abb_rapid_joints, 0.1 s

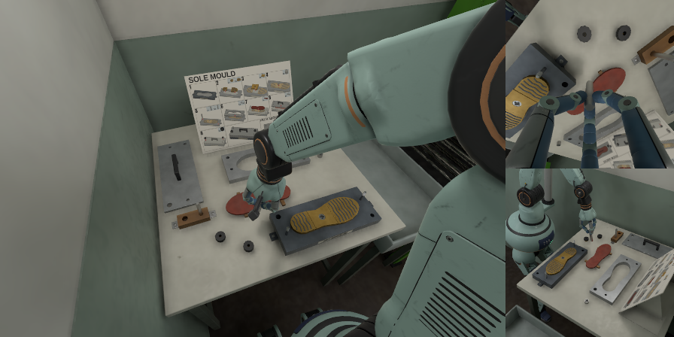R joints -8 2 133 1 28 -14, 356 56 989, 17 5 -98, 92 35 17, 9, tips 0 -13 146, 11 7 146, -11 6 146. Torso joints 279. Base. Head -19 50. Camera 45 185 1526, 61 -21 -76, -32 -95 0
MoveAbsJ [-7.9,2.3,132.7,0.7,27.5,-13.6], vmax, fine, tool0;
g_MoveTo 9.5;
Set_thumb [0.0,-13.2,146.0];
Set_index [10.8,6.6,145.8];
Set_middle [-10.7,6.1,146.1];
Set_torso [279.3];
Set_base [0.0,0.0,0.0];
Set_head [-18.6,49.8];

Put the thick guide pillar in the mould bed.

MoveAbsJ [-2.3,5.0,129.8,-2.1,34.7,-12.4], vmax, fine, tool0;
g_MoveTo 8.0;
Set_thumb [0.0,5.8,134.8];
Set_index [-13.0,-7.3,128.3];
Set_middle [13.6,-8.5,128.0];
